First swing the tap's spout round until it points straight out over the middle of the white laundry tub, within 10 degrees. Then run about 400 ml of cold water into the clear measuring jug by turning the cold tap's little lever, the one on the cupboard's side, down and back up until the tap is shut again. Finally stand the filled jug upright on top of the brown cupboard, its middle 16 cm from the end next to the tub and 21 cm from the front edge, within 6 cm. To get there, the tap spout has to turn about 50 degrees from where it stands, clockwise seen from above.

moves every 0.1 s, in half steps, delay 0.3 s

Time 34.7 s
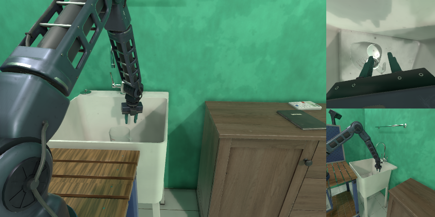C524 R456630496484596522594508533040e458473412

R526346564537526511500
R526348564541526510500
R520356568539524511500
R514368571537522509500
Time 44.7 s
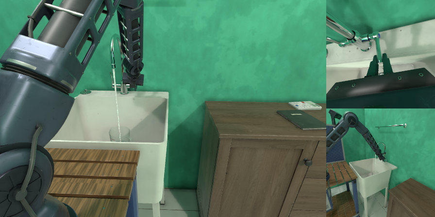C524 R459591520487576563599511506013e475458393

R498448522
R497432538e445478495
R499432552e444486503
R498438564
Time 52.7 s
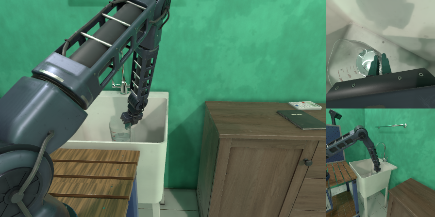C524 R451640494466588533577506564009e491485409

R503478492
hold
R502494498
hold
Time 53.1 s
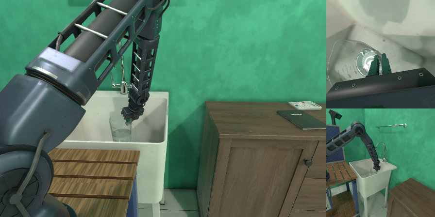C524 R453632490466588533577506564009e491477403

hold
R504488498498502502500
R508476495498504502500
R515456491498506502500
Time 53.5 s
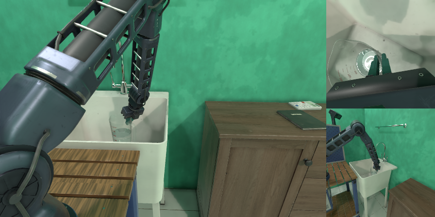C524 R453631490466588533577506564009e491476402

R523436488498508502500
R533412483498512502500
R540392480498516502500
R548378476500518500500e461406421
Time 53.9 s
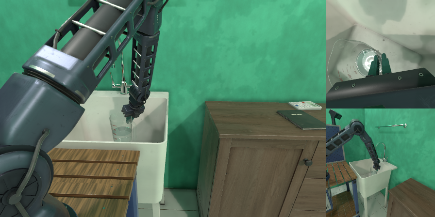C524 R455627489466588533578507562009e490473400

R552370475500520500500e454404416
R558368477500520500500e450408414
R564370478498520502500e454418416
R573374483500522502500e457428420
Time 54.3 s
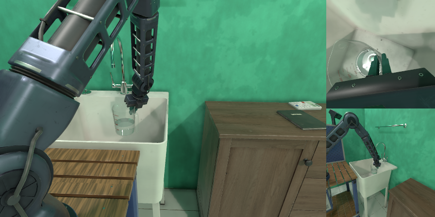C524 R462611486469588536583507555009e487461391

R581380485500522502500
R589388488500522500500
R597396489498524500500
R604412495500524500500
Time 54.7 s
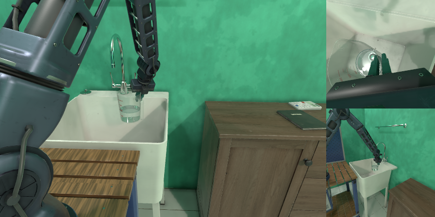C524 R472590482473588539589507545009e479447377

R612428498500524500500
R625450501500524502500
R633466504500524502500
R641484504500526502500e531514507
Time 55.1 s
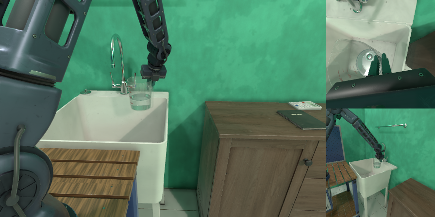C524 R488574481479588542594507533009e474439367

R643492507500526502500
R647496507498526500500
R647498507498526500500
R647500509500526500500
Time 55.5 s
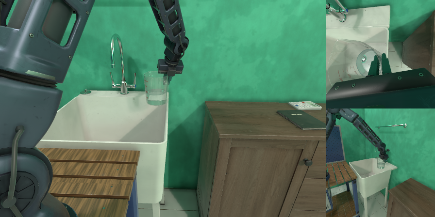C524 R509569481485588545598507520009e477439365

R646500511500528502500
R646504513500528502500e545538532
R646504515500528502500e543542536
R644508519500528502500e544548540
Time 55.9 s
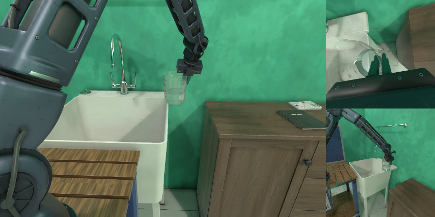C524 R533569482492588546600506505009e483444368

R644510519500530502500e546552542
R644512521500530502500e548556544
R644512521500530500500e548560544
R644512521500530500500e548566544
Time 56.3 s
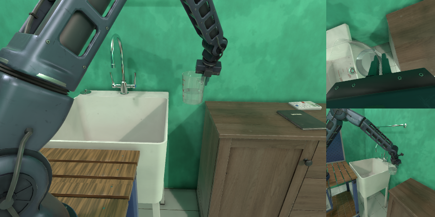C524 R557571485499588547599507489009e491450373

R642512519500530500500e548570546
R642512519500528502500e550576546
R640516518500528502500
R632524516500526502500
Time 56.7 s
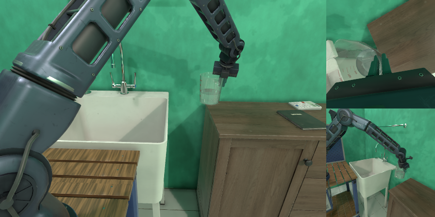C524 R580573488507589546596506473009e499460381

R621534511502524500500
R607548507502520500500
R595558502502516500500
R576562497500512502500
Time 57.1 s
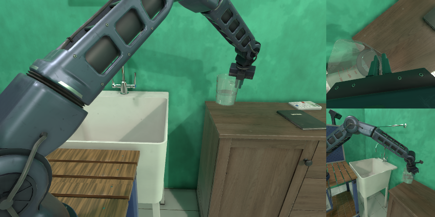C524 R603577490514589544591507458009e507473388

R560562497500508502500
R542554496
R528544498
R516532497500502502500
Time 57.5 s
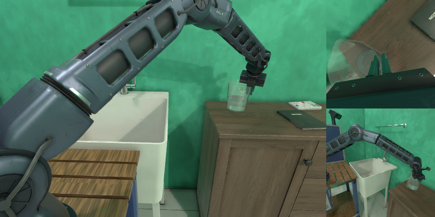C524 R618586491518589543586506450009e516487392

R506520499
R502512500502502502500
R500504500
hold
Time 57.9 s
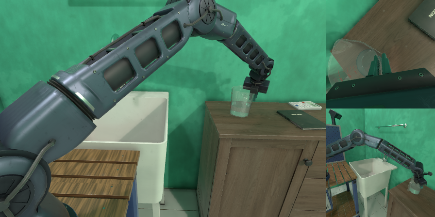C524 R623594490519589542586506449009e520494394

R500504500500500500500
hold
hold
R500506500500500498531
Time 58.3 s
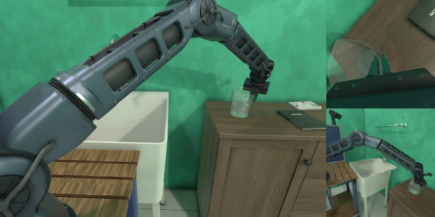C524 R623595490519588543585507448009e521495394

hold
hold
hold
hold
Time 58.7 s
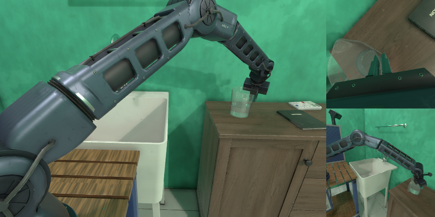C524 R623595490519588543585507448009e521495394

hold
hold
hold
R498496498
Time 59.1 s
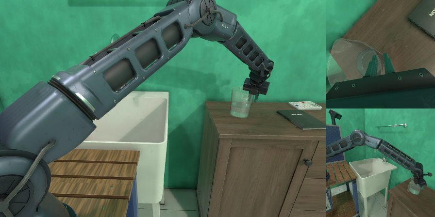C524 R623595490519588543585506448030e521495394

R497488494
R495474488e489476493
R492458479e485460487
R485440469e478444480
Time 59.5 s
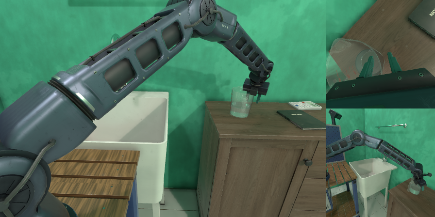C524 R623595490520588543585506448040e521495394

R483422461e471428470
R476412454502504498500e461412463
R471410446506508495500e448400458
R463412441509516489500e432390456
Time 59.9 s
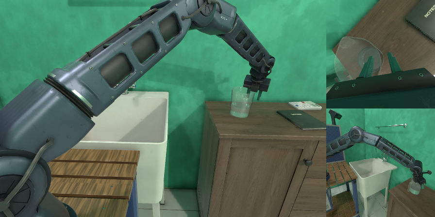C524 R622588487520588543585506448040e519490392

R454418436513524483500e416384453
R450428436512530479500e408388456
R449438440514532479500e408404462
R459452449513528483500
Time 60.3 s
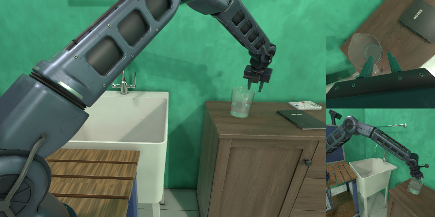C524 R617574478525586545583505444040e511475386

R469466463509522487500
R482480476505514491500
R489490489
hold
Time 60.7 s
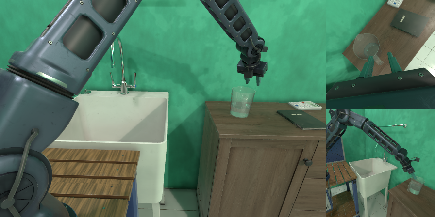C524 R609564469542579545573501431040e497458379

hold
hold
hold
hold
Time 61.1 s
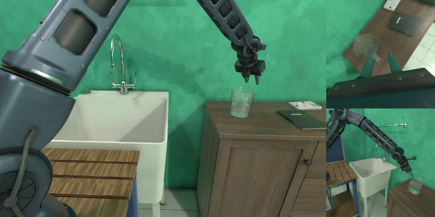C524 R607562467546577545569500428040e492454378

hold
hold
hold
hold
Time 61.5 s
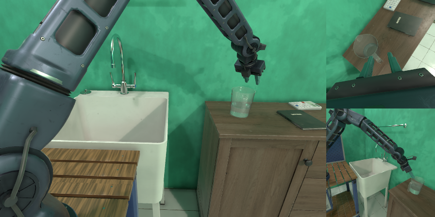C524 R607562467546577545569500428040e492454378

hold
hold
hold
hold
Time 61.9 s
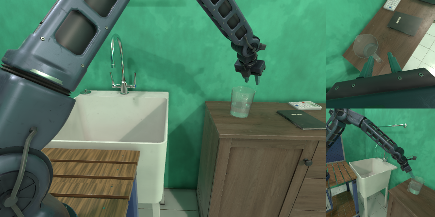C524 R607562467546577545569500428040e492454378

hold
hold
hold
hold
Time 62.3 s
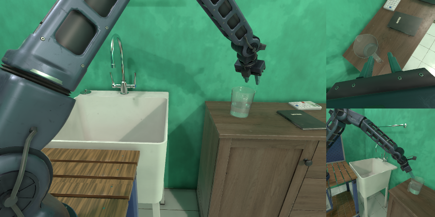C524 R607562467546577545569500428040e492454378

done
